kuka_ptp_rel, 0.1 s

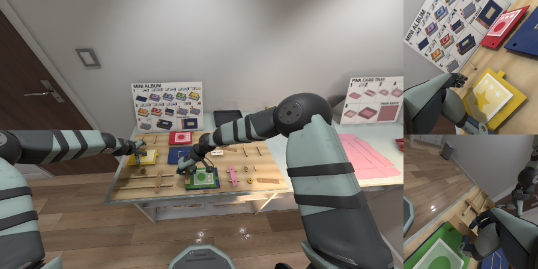R joints 124 2 31 98 -9 -24 -69, 436 43 67, -9 -4 -100, -1 100 -4, 10, tips 15 23 91, 15 53 92, 6 38 53, -8 36 47. L joints 125 33 21 99 20 11 -30, 580 283 44, 1 1 -100, -100 -1 -1, 81, tips 13 22 96, 18 -101 97, 3 -102 98, -11 -102 95. Torso joints 680. Base. Camera 136 -4 616, 70 -4 -71, -6 -100 0

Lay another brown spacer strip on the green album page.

R: PTP_REL {A1 -0.24, A2 0.00, A3 -0.13, A4 -0.12, A5 -0.06, A6 0.07, A7 -0.17}
R: GRIP(0.0)
L: PTP_REL {A1 -1.17, A2 -0.29, A3 0.03, A4 -0.62, A5 -0.59, A6 0.43, A7 -0.03}
